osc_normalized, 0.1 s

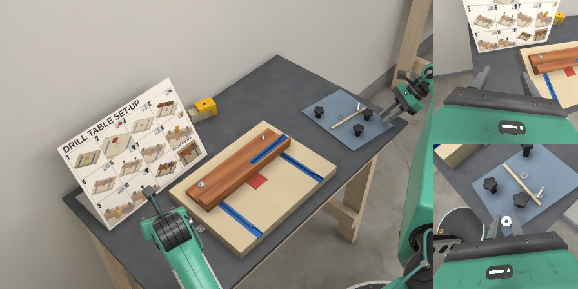R 230 -542 867, 58 34 -74, 50 -86 0, 23. L 719 183 1019, 53 -52 -67, -71 -70 -2, 70. Base. Camera 251 758 2013, 31 -62 -72, -93 -37 -7

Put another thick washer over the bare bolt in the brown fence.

[0.090, 0.055, 0.112, -0.002, 0.005, 0.030, 1.00, -0.002, 0.003, 0.001, 0.000, 0.000, 0.000, -0.27, 0.000, 0.000, 0.000]
